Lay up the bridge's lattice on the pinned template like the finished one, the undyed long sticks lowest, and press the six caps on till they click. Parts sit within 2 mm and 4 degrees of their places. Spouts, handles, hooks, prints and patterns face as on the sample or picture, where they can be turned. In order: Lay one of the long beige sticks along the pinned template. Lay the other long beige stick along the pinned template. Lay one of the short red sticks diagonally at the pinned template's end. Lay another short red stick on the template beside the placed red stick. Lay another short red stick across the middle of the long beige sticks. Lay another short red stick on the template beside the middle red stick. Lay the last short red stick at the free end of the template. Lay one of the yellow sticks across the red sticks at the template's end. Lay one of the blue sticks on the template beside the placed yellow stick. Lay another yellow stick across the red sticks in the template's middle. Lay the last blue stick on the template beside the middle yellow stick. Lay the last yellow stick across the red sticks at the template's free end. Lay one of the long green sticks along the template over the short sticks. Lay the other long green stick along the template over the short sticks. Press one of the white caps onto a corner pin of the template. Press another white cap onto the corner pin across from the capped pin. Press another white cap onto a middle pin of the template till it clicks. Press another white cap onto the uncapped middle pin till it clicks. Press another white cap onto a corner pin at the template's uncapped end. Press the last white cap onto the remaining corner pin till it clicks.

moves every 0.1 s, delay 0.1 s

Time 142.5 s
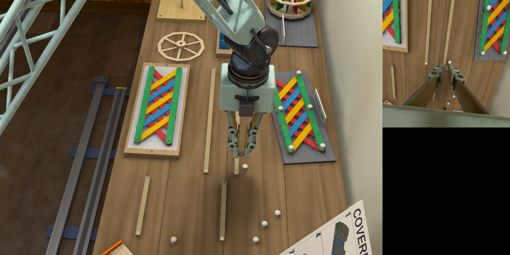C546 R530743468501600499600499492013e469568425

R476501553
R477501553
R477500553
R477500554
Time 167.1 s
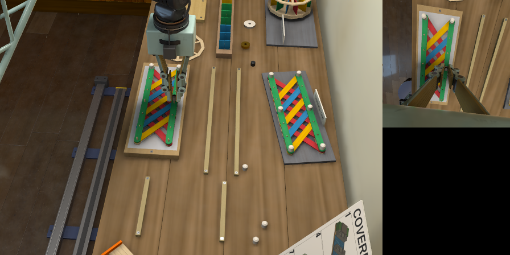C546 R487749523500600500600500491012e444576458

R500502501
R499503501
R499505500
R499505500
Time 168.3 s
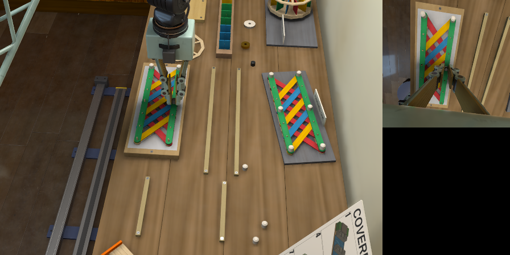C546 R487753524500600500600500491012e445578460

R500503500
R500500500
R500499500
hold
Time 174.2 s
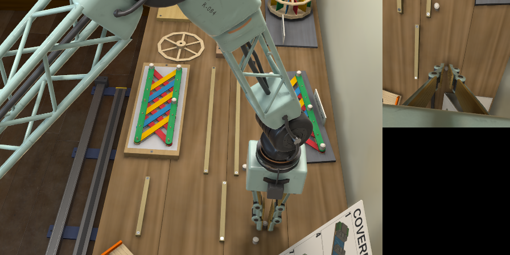C546 R543760423500600500600500491013e488574401

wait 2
R500493500
R499485500
R498473502
R495466507
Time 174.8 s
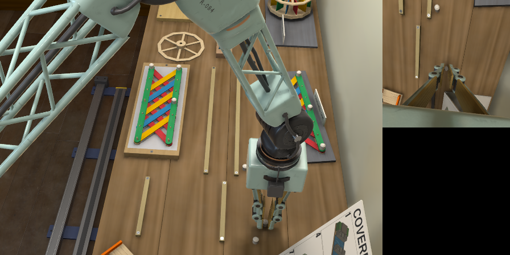C546 R543757423500600500600500491013e487572400

R485467520
R474474533
R468487542
R465495545
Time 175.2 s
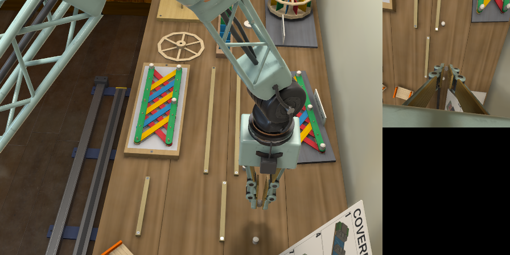C546 R538745431501600500600499491013e476563402

R465500546
R464501546
R464501546
R464501546
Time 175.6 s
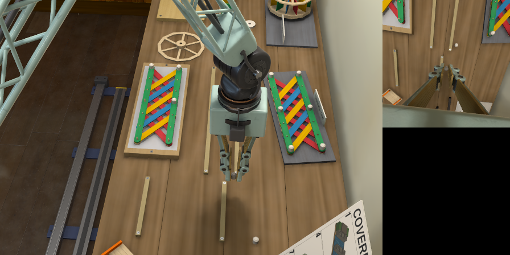C546 R523743450501600499600499491013e467561415

R464500546
R465501546
R465501546
R464501546
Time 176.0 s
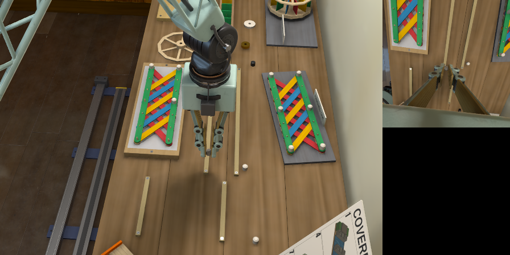C546 R509743469501600499600499491013e458561427

R464500546
R465501546
R465501546
R465501547
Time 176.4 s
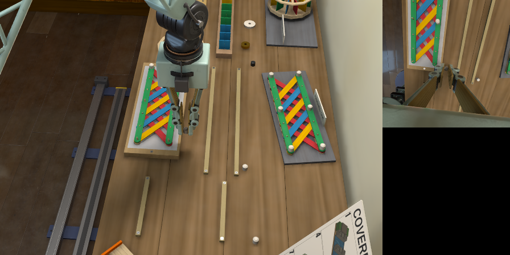C546 R494743488501600499600499491013e448562438

R464500547
R464501546
R465501546
R466503545
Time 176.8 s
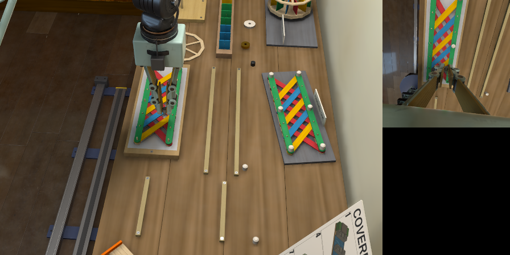C546 R479743507501600499600499491013e439565449

R471506539
R477510531
R486514518
R494514508
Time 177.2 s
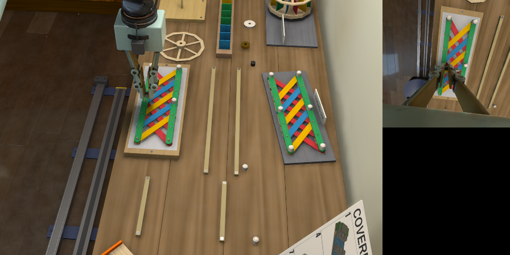C546 R467746523501600499600499491013e431569459

R500509501
hold
R501500500500500500500
hold
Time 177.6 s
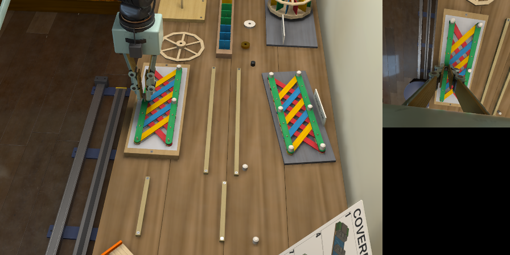C546 R466749525500600500600500491013e432572461

hold
R500502500
R499503500
R499505500
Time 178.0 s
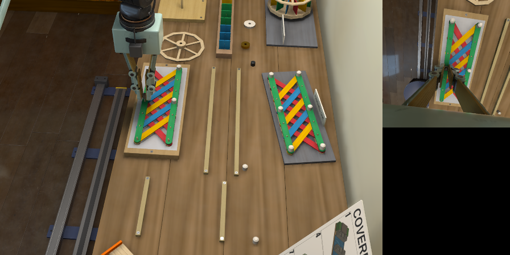C546 R466749525500600500600500491013e432572461

R500506500
R500506500
R500506500
R500505500
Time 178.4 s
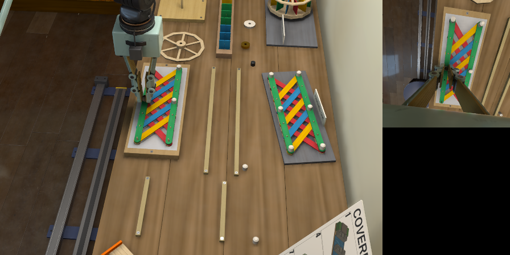C546 R466752525500600500600500491013e432573463

R501505500
R500505500
R500506500
hold
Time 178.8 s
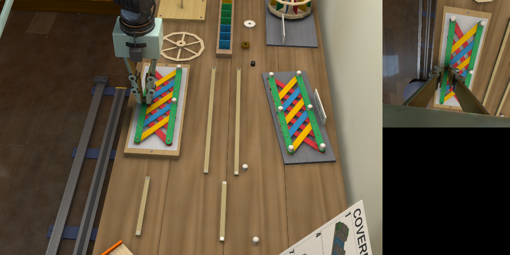C546 R466753525500600500600500491013e433574463

hold
R500503500
R500500500
R500499500
hold
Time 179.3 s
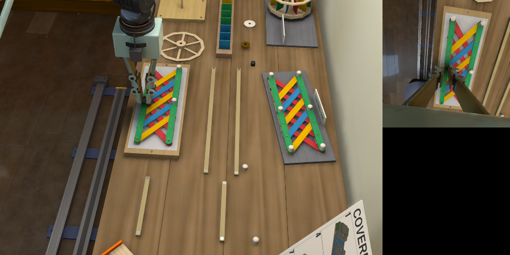C546 R466753525500600500600500491013e433574463

hold
R500499500500500500510
R500499500500500500507
hold
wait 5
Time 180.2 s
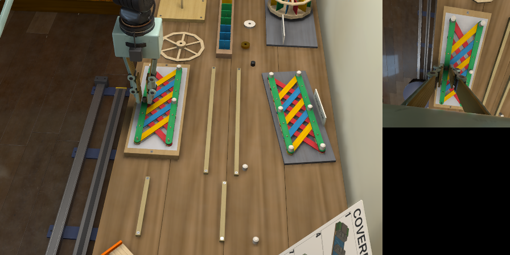C546 R466752525500600500600500491020e433573463

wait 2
R500494500500500500506
R501487498
R507480489
R515479477
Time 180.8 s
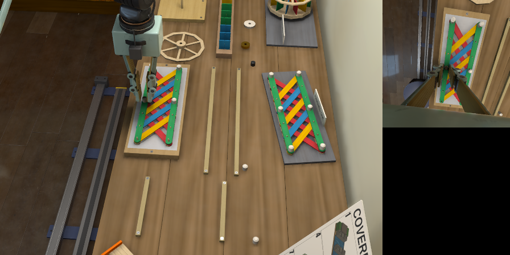C546 R466750525500600500600500491024e432572462

R524485463
R529493454
R532499451
R532499451
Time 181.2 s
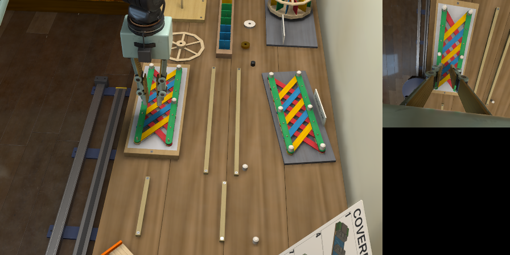C546 R474744512500600501600500491026e436565451

R531500451
R532501451
R532500450
R532500450
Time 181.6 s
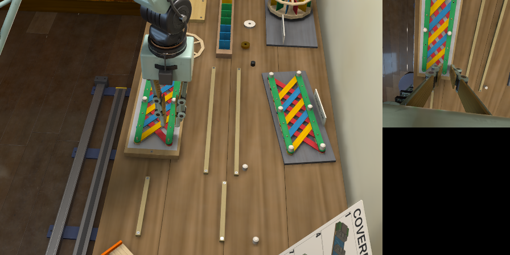C546 R487744491500600501600501491026e445561439

R532500451
R533500451
R533500450
R532500450
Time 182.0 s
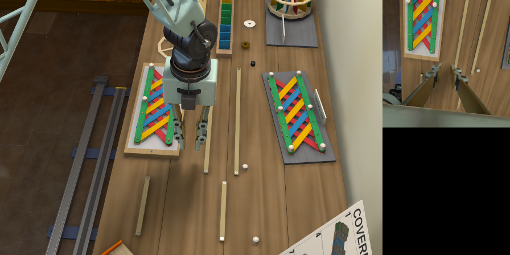C546 R501743470499600502600501491026e454559427

R532501451
R532500451
R533500451
R533500451
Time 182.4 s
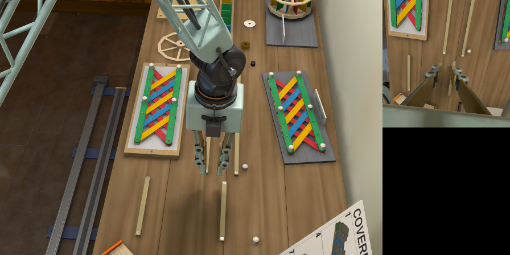C546 R514743450499600502600501491026e463558414

R533501451
R532501450
R532503451
R531507454
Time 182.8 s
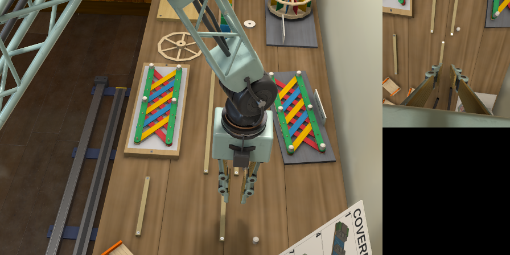C546 R527743429499600502600501491026e471559401

R525517464
R516524475
R508525488
R503518496
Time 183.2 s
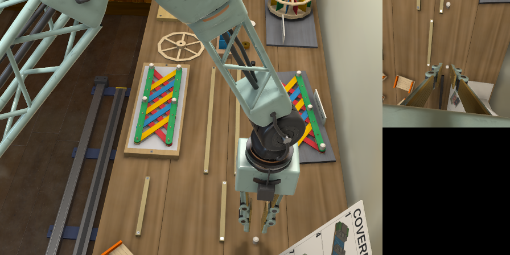C546 R536749413499600501600501491026e480563393

R500509501
hold
hold
R500500500
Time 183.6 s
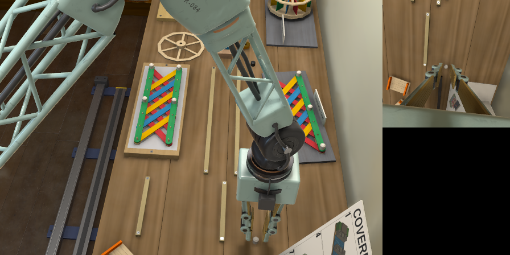C546 R537754412500600500600500491026e483566394

R500501500
R500505499
R500509499
R500511500
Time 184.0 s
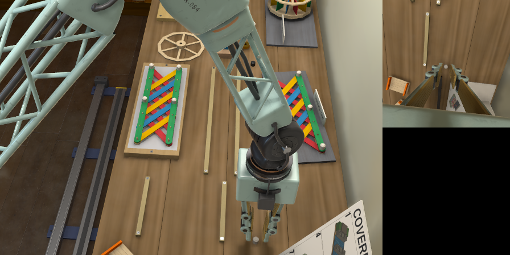C546 R537755412500600500600500491026e484567394

R499511500
R500509500
R500507500
R500504500
